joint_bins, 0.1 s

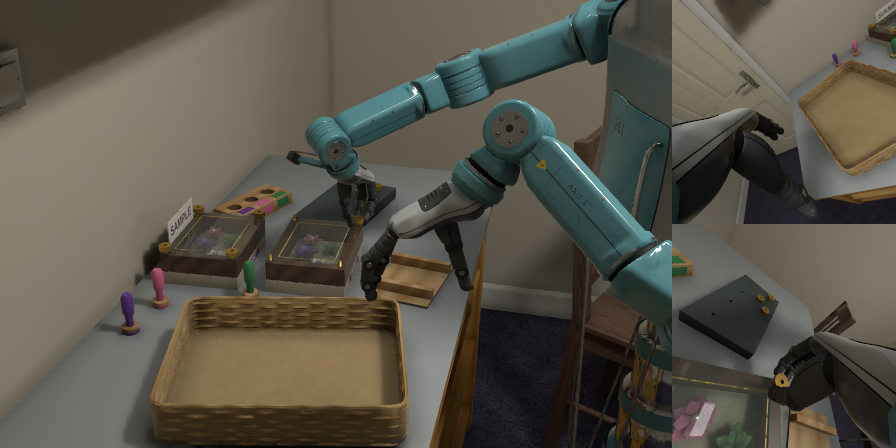R joints 66 30 -77 47 55 -104 151, 490 -400 860, 0 1 -100, -69 -73 0, 16, tips 16 32 124, 24 62 124, 6 64 125. L joints 44 43 -33 123 37 -98 45, 479 233 1056, 0 0 -100, -100 0 0, 96, tips 15 12 123, 21 -106 124, 4 -106 125. Torso joints 378. Base. Camera 646 1108 1547, -7 -91 -42, -100 8 -1

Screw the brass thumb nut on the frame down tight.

128 128 127 130 127 128 126 9 128 123 129 128 131 128 128 131 129 128 128 128 128 128 128 128 255 128 128 128 128 128 128 128 128 128 128 128 128 128
